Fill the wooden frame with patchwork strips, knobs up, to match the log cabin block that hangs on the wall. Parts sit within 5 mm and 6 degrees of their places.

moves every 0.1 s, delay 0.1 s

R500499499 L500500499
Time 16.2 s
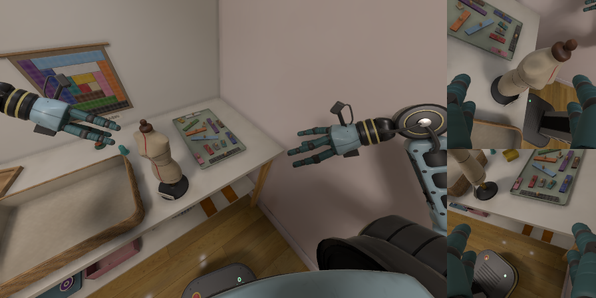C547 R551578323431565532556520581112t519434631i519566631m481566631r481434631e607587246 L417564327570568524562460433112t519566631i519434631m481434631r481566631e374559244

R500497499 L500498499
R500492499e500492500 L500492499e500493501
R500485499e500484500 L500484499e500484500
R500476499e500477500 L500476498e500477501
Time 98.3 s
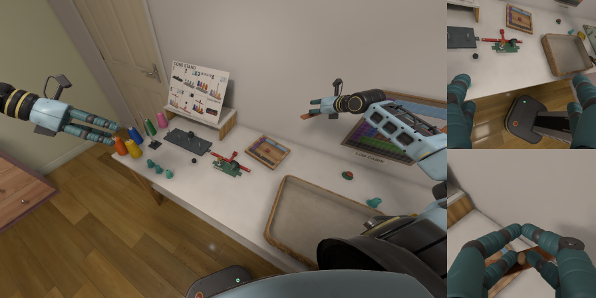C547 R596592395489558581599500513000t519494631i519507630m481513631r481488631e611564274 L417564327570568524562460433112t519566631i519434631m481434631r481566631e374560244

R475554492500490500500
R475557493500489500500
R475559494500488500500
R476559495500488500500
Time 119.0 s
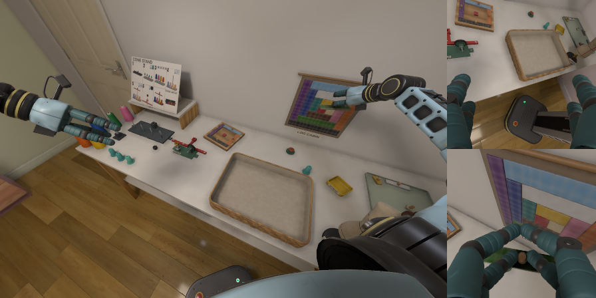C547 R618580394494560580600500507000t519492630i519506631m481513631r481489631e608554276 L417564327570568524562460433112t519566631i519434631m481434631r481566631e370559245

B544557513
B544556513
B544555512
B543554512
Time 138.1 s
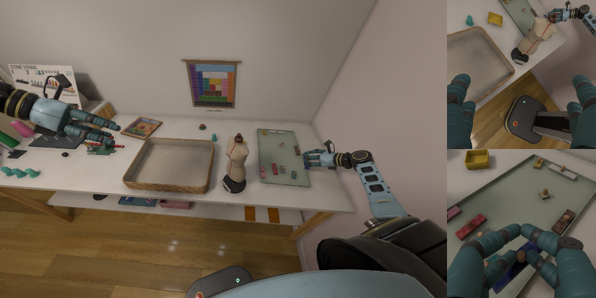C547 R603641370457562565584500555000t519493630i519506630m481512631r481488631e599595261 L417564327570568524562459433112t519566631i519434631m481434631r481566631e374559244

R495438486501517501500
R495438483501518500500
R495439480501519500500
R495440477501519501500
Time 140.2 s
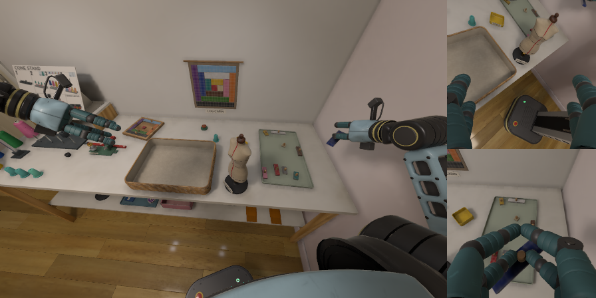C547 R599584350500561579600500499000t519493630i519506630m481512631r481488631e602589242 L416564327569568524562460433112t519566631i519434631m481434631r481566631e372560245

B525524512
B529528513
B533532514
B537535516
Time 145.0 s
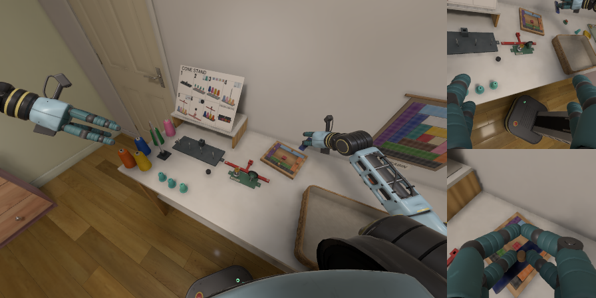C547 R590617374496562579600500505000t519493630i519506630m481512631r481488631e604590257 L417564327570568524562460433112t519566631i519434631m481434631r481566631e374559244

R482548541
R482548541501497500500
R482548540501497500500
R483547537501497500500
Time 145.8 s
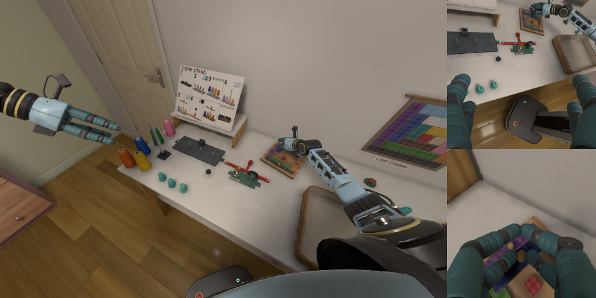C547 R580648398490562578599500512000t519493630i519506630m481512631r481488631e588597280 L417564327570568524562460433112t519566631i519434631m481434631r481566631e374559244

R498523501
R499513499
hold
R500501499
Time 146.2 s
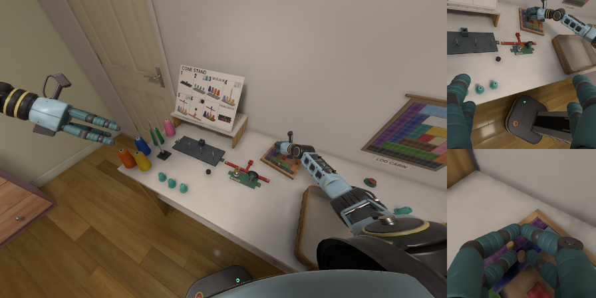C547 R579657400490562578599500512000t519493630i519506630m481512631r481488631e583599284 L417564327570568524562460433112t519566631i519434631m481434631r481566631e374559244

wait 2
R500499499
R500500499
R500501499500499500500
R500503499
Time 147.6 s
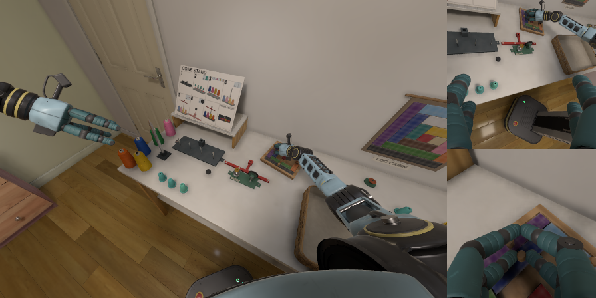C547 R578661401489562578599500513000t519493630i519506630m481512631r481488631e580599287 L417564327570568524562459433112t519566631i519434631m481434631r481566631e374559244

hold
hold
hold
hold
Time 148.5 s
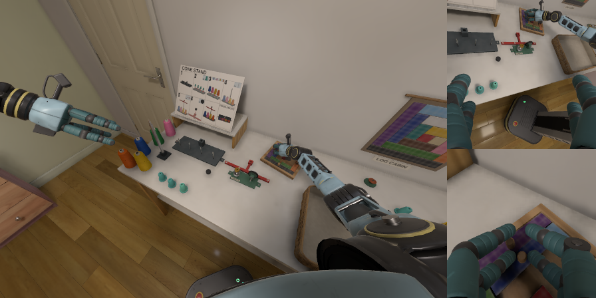C547 R578661401490562578599500513018t519482631i519516631m481517631r481482631e580599287 L417564327570568524562459433112t519566631i519434631m481434631r481566631e374559244

Rt500497500m500503500
Rr500499500
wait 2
R500498499
R500491498
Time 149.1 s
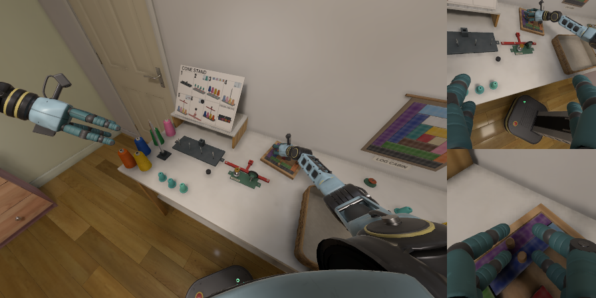C547 R578661401490562578599500513024t519479631i519520631m481520631r481479631e580599287 L417564327570568524562459433112t519566631i519434631m481434631r481566631e374559244

R500483498
R502471495501499500500
R505463492501498500500
R511453486501496500500e534485482
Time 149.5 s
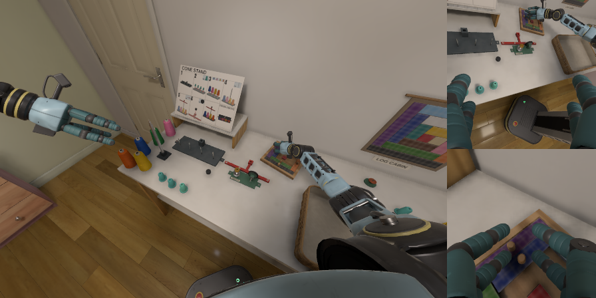C547 R579654400489561578599500514024t519479631i519520631m481520631r481479631e585598283 L417564327570568524562459433112t519566631i519434631m481434631r481566631e374559244

R515448481500494500500
R520444478500493500500
R522443477500492500500
R523442477501491500500
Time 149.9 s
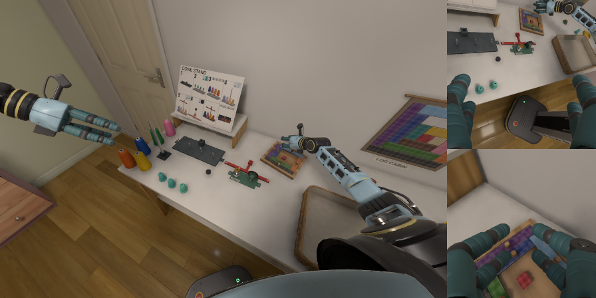C547 R584638395485561578598500519024t519479631i519520631m481520631r481479631e595593277 L417564327570568524562459433112t519566631i519434631m481434631r481566631e374559244

R524442479501490500500
R524441481501490501500
R524440484500490501500
R524439487501490501500
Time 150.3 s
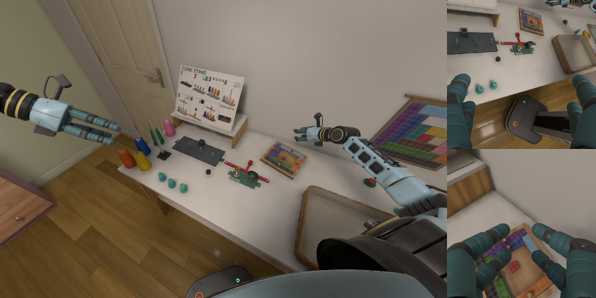C547 R593617387476561576595500531024t519479631i519520631m481520631r481479631e608578269 L417564327570568524562459433112t519566631i519434631m481434631r481566631e374560244

R525438490501490500500
R526438494501491500500
R525438497501491500500
R524439500501492501500
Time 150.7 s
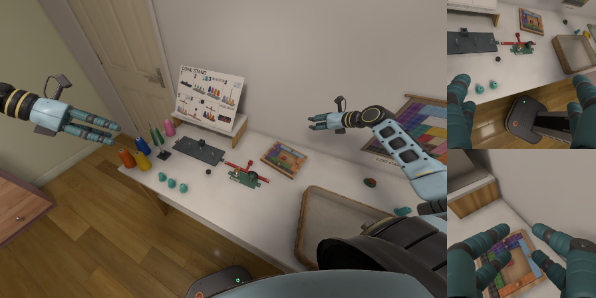C547 R602596385468560573591499541024t519479631i519520631m481520631r481479631e610572269 L417564327570568524562459433112t519566631i519434631m481434631r481566631e374560244

R521442502500493501500
R517448504500494500500e503456515
R515456504501495500500
R511470502
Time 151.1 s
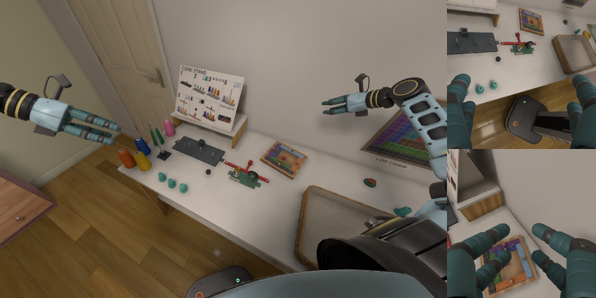C547 R608579387461560570587500548024t519479631i519520631m481520631r481479631e611559275 L417564327570568524562460433112t519566631i519434631m481434631r481566631e374559244

hold
hold
R500498498
hold
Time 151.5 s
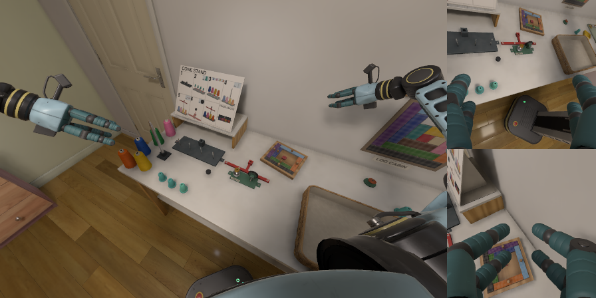C547 R610575387460559570587500549024t519479631i519520631m481520631r481479631e611555275 L417564327570568524562460433112t519566631i519434631m481434631r481566631e374559244

hold
hold
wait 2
B498498500
B494494501
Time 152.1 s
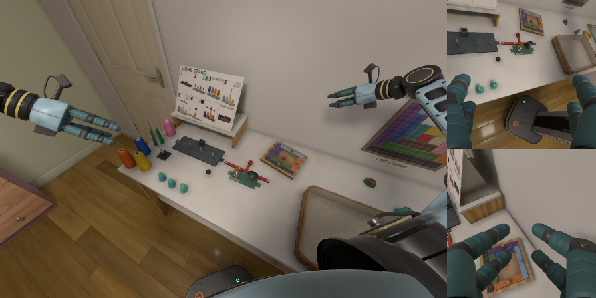C547 R610575387461560570587500549024t519479631i519520631m481520631r481479631e612554275 L417564327570568524562459433112t519566631i519434631m481434631r481566631e375559244

B489490501
B484487501
B480483501
B476479502
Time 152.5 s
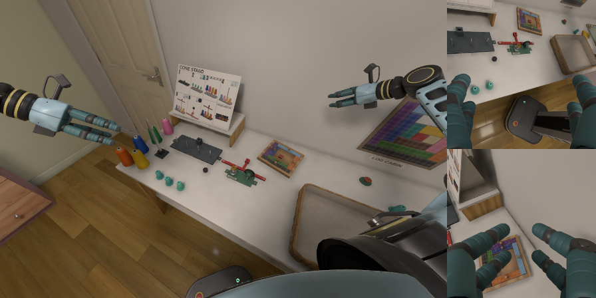C547 R610575387461559570587500549024t519479631i519520631m481520631r481479631e612555275 L417564326570568524562459433112t519566631i519434631m481434631r481566631e375559243

B472476503
B468473503
B465470503
B461467503
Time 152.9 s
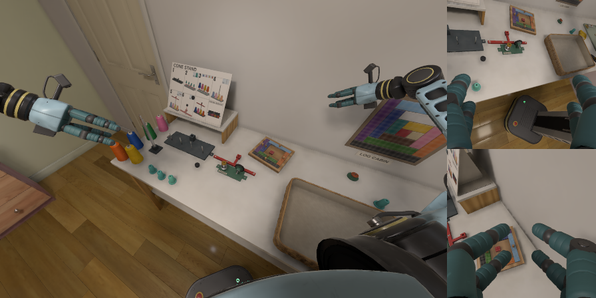C547 R610575387461560570587500549024t519479631i519520631m481520631r481479631e612554275 L417564326570568524562459433112t519566631i519434631m481434631r481566631e375559243

B458464503
B455461504
B453459504
B451457504
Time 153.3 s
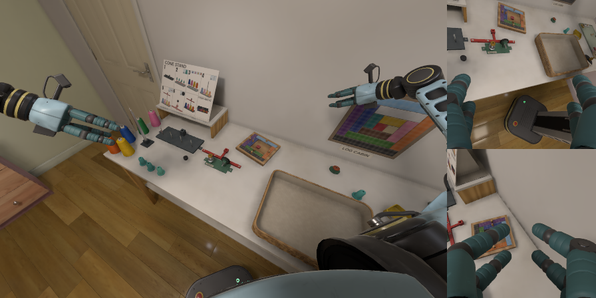C547 R610575387461559570587500549024t519479631i519520631m481520631r481479631e612554275 L417564327570568524562459433112t519566631i519434631m481434631r481566631e374559244

B449456504
B448455505
B446453505
B445452505
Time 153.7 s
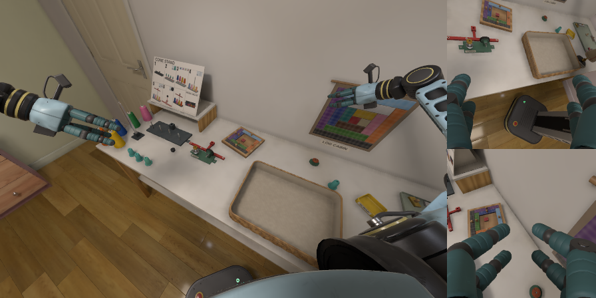C547 R610575387461559570587500549024t519479631i519520631m481520631r481479631e612554275 L417564327570568524562459433112t519566631i519434631m481434631r481566631e375559244

B445452505
B445453505
B445453504
B446453504
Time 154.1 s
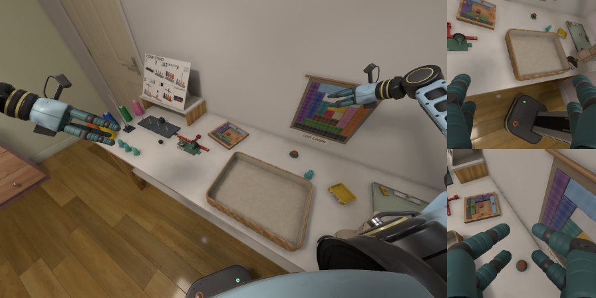C547 R610575387461559570587500549024t519479631i519520631m481520631r481479631e611554275 L417564327570568524562460433112t519566631i519434631m481434631r481566631e374559244

B448454505
B449456505
B450457504
B452459504
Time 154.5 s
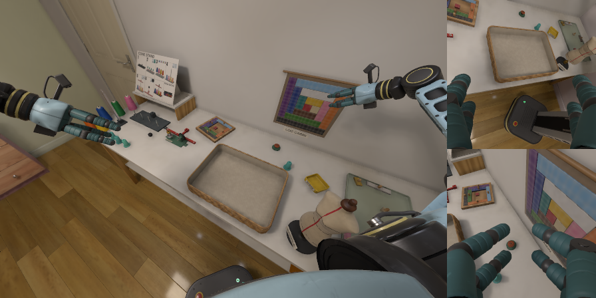C547 R609575387461559570587500549024t519479631i519520631m481520631r481479631e611554275 L417564327570568524562460433112t519566631i519434631m481434631r481566631e374559244

B455461504
B458463504
B460466503
B464469503
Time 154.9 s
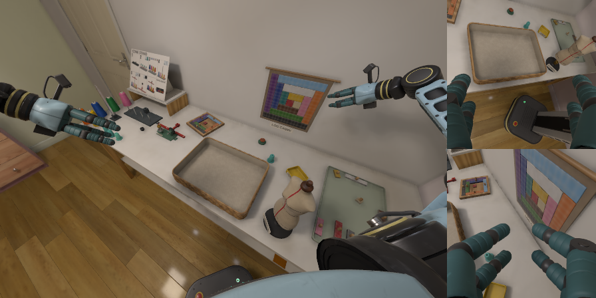C547 R609575387460559570587500549024t519479631i519520631m481520631r481479631e609554277 L417564327570568524562460433112t519566631i519434631m481434631r481566631e371560246

B467472503
B471475503
B475478502
B480482501
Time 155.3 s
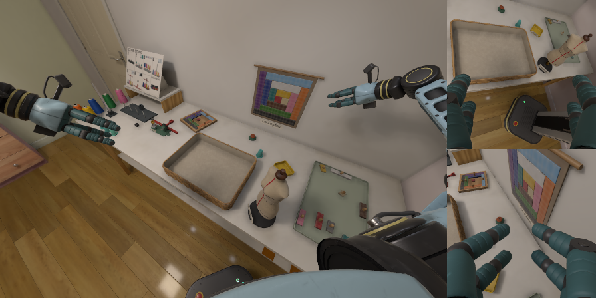C547 R609575388460559570587500549024t519479631i519520631m481520631r481479631e611554276 L417564327570568524562460433112t519566631i519434631m481434631r481566631e374560245

B484486501
B488490501
B492493501
hold
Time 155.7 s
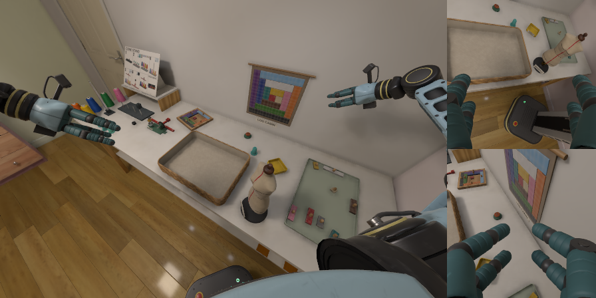C547 R609575387460559570587500549024t519479631i519520631m481520631r481479631e611554276 L416564327570568524562460433112t519566631i519434631m481434631r481566631e374560244

hold
hold
hold
hold
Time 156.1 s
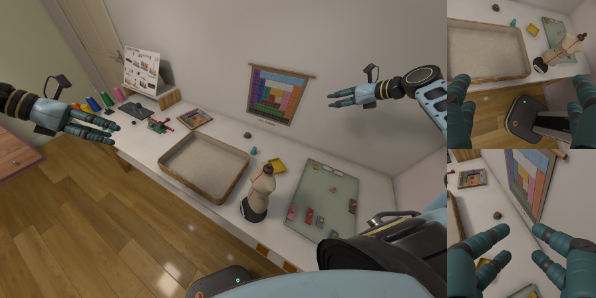C547 R610575387461560570587500549024t519479631i519520631m481520631r481479631e612554275 L417565327570568524562459433112t519566631i519434631m481434631r481566631e375559244

hold
R504509496500502500500
R508521496500504500500
R513535494500508500500
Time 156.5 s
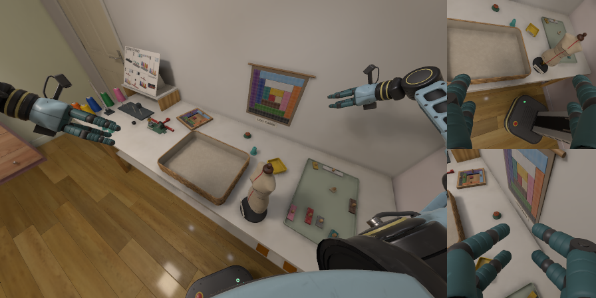C547 R611578387462559571588500548024t519479631i519520631m481520631r481479631e611558275 L417564327570568524562460433112t519566631i519434631m481434631r481566631e374559244

R519545492500511500500
R524552489501514500500
R528556486501515500500
R529558484501517500500
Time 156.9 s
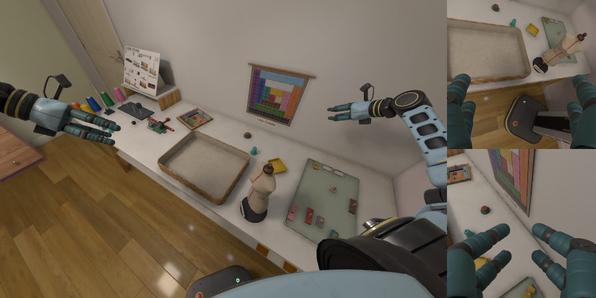C547 R617592385470559575593500537024t519479631i519520631m481520631r481479631e611568272 L417564327570568524562459433112t519566631i519434631m481434631r481566631e374559244

R529559482500517500500e496528478
R529558481500518500500e496524478
R529557480500518500500e495522480
R529557479501518500500e493522483
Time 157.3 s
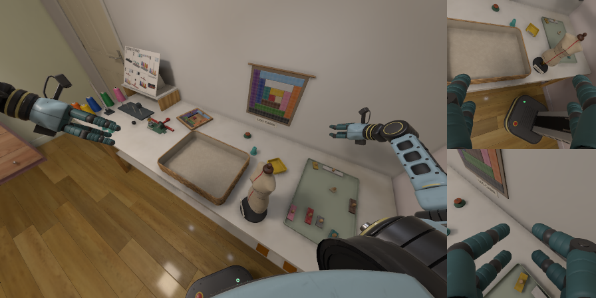C547 R629615379488559580599501515024t519479631i519520631m481520631r481479631e609581263 L417564327570568524562459433112t519566631i519434631m481434631r481566631e374559244

R529556479501518499500
R529557478501517499500
R528557478500517499500
R525555479500515500500
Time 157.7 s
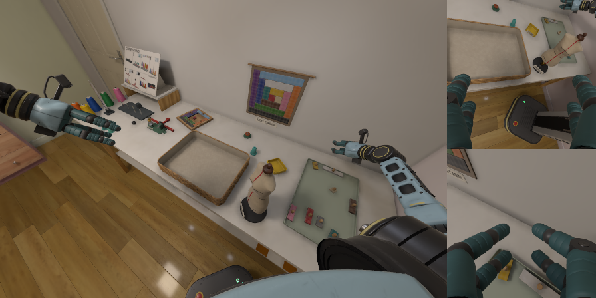C547 R640635372504558581600500495024t519479631i519520631m481520631r481479631e605588259 L417564327570568524562460433112t519566631i519434631m481434631r481566631e374560244

R521551481500513500500
R516546485500510500500
R511540489500507499500
R506532494
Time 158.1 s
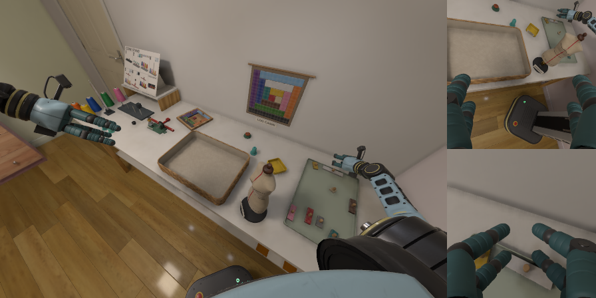C547 R646651367514558580598500482024t519479631i519520631m481520631r481479631e600595260 L417564327570568524562460433112t519566631i519434631m481434631r481566631e374560244

R502524496500502500500
R500514498
R500506499500501500500
hold
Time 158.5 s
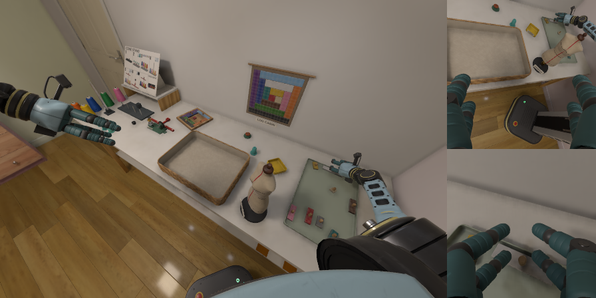C547 R647658366516558580598500480024t519479631i519520631m481520631r481479631e597598263 L417564327570568524562460433112t519566631i519434631m481434631r481566631e374560244

hold
hold
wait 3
R499498499
hold
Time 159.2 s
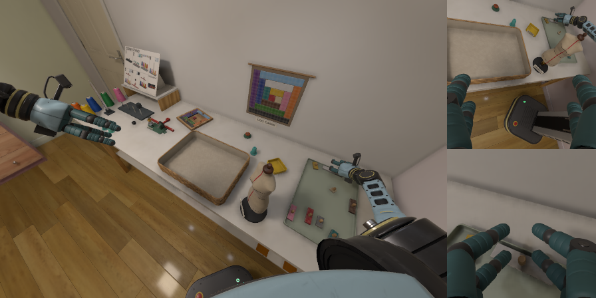C547 R647658366516558580598500480024t519479631i519520631m481520631r481479631e597598264 L417564327570568524562459433112t519566631i519434631m481434631r481566631e374560244

R499499499
hold
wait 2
R500503499t500505500i500495500m500495500r500504500
R500507499
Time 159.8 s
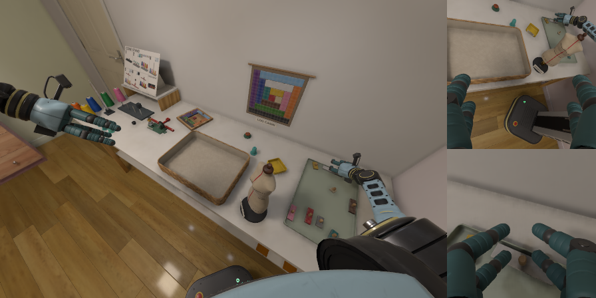C547 R647658366516558580598500480023t519480631i519519631m481520631r481480631e597598264 L417564327570568524562460433112t519566631i519434631m481434631r481566631e374560244

R500510499t500505500i500495500r500504500
R500510499t500505500i500495500m500495500r500504500
R500508499t500505500i500495500m500495500r500504500
R499506499t500505500i500495500r500504500
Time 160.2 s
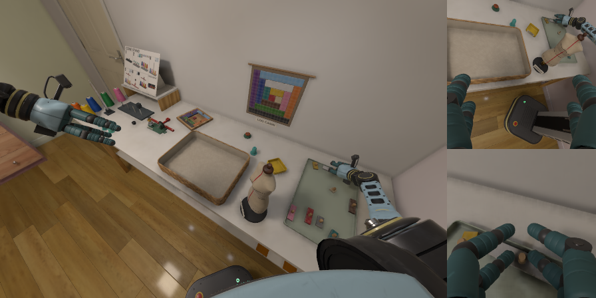C547 R647661366516558580598500480010t519487631i519513631m481514631r481485631e595599267 L417564327570568524562460433112t519566631i519434631m481434631r481566631e374560244

Rt500505500i500495500m500495500r500504500
Rt500505500i500495500m500500501r500505500
R500500499t500505500i500495500m500501500r500499500
Rt500501500i500498499m500497499r500502499
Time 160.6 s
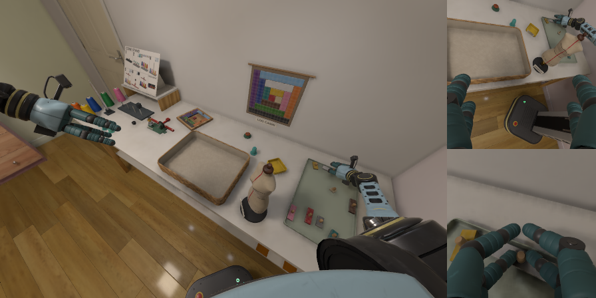C547 R647662366516558580598500480000t519493631i519508631m481513632r481487631e594599268 L417564327570568524562460433112t519566631i519434631m481434631r481566631e374560244

Rt500503498i500494497m500491497r500507497
R500499499t500506496i500489494m500486494r500513495
R499496499t500509495i500485492m500482492r500517493
R499493499t500502499i500495498m500492497r500507498
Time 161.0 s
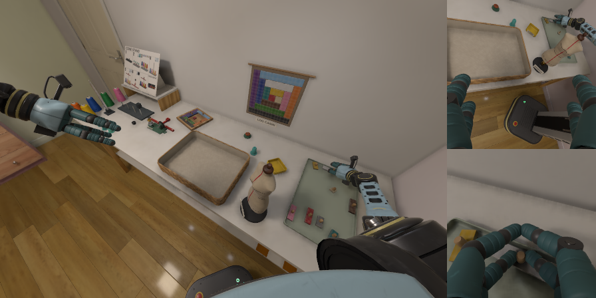C547 R647663366516558580598500480000t519494630i519506630m481511631r481488631e594599268 L417564327570568524562459433112t519566631i519434631m481434631r481566631e374560244

R500488499t500501500i500498499m500495498r500504498
R500484499t500499500i500499499
R500481498r500505498
R499478499t500501499
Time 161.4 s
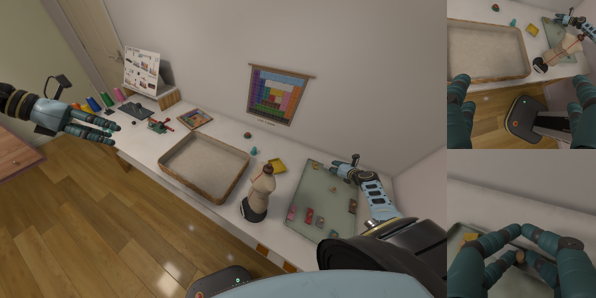C547 R647658366516558580598500480000t519493630i519506630m481511631r481487631e596598264 L417564327570568524562459433112t519566631i519434631m481434631r481566631e374560244

R497473500500499500500i500498499e517487484
R494466502t500505498i500492497m500489496r500511496
R488457505500497500500t500502500i500497499m500495498r500506498
R481450509500496500500
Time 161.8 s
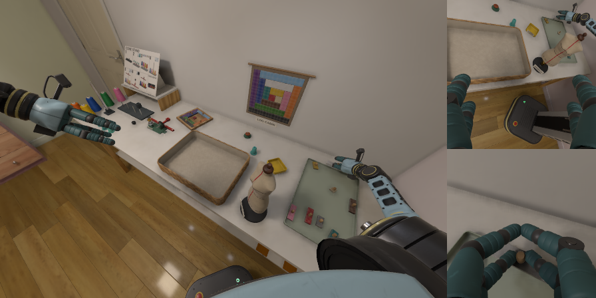C547 R645647367516558580598500481000t519493630i519506630m481511631r481487631e603592258 L417564327570568524562459433112t519566631i519434631m481434631r481566631e374559244

R474446514500495500500m500495498
R469445517501494500500
R466445519501494500500
R464447520501494500500
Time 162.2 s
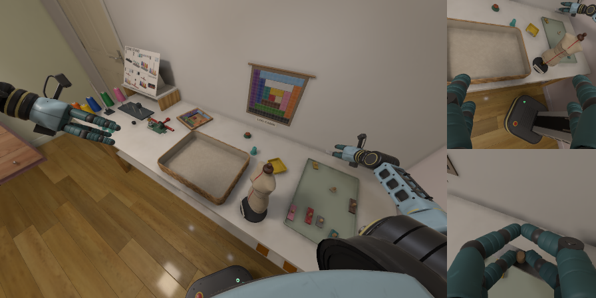C547 R638632372511558581599500486000t519493631i519506630m481511631r481487631e607587256 L417564327570568524562459433112t519566631i519434631m481434631r481566631e374559244

R463448521500493500500
R462449521500493501500e507481514
R461449522500493501500
R461450522500493500500
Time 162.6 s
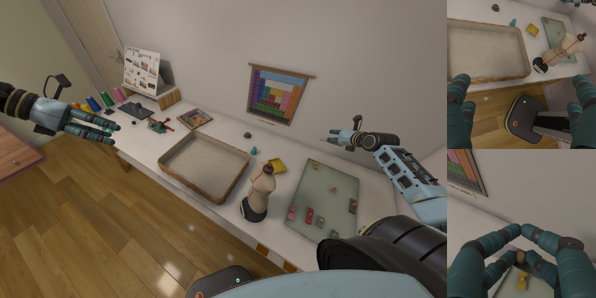C547 R623612381504558581600500495000t519493631i519506630m481511631r481487631e610580260 L417564327570568524562460433112t519566631i519434631m481434631r481566631e374559244

R460451523500493500500
R460452523500493500500
R461453523501494500500e504465525
R463455522501495500500e504456524
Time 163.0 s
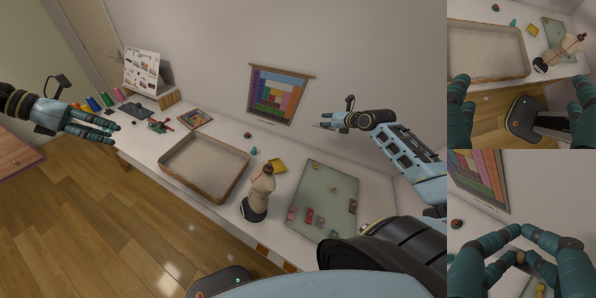C547 R610596389498558582600500502000t519493631i519506630m481511631r481487631e611571268 L417564327570568524562460433112t519566631i519434631m481434631r481566631e374559244

R467460519500495500500e502452523
R473466515500496500500e500450521
R484477509e500461511
R493488503
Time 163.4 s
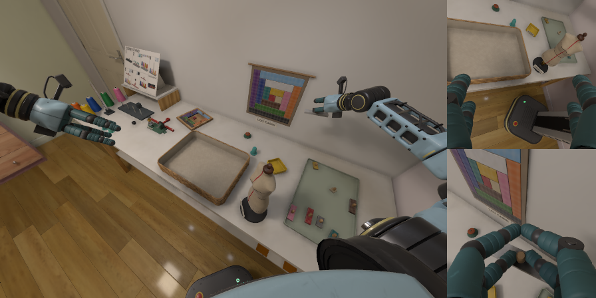C547 R600585396495558581600499507000t519493631i519506630m481511631r481487631e612556274 L417564327570568524562460433112t519566631i519434631m481434631r481566631e374560244

hold
hold
hold
hold
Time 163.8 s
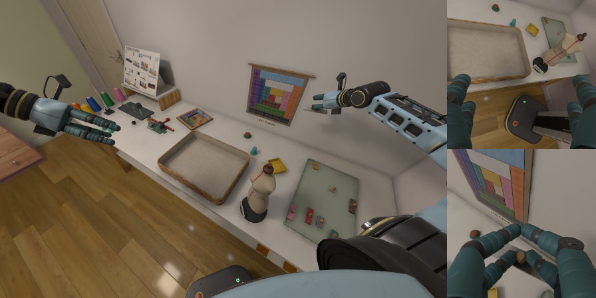C547 R600584396494558581600500507000t519493631i519506630m481511631r481487631e612554275 L417564327570568524562460433112t519566631i519434631m481434631r481566631e374559244

hold
R499498497
R499498496
hold
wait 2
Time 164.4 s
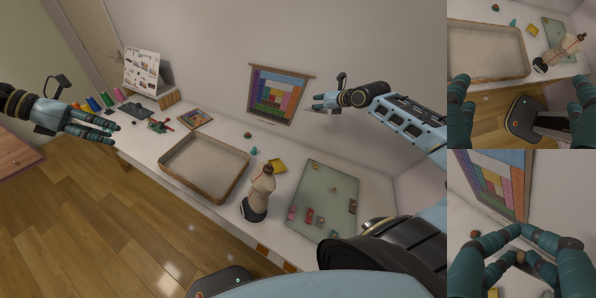C547 R600584396494558581600500507000t519493631i519506630m481511631r481487631e612555275 L417564327570568524562459433112t519566631i519434631m481434631r481566631e374559244

hold
B503502500
B508506501
B513510501
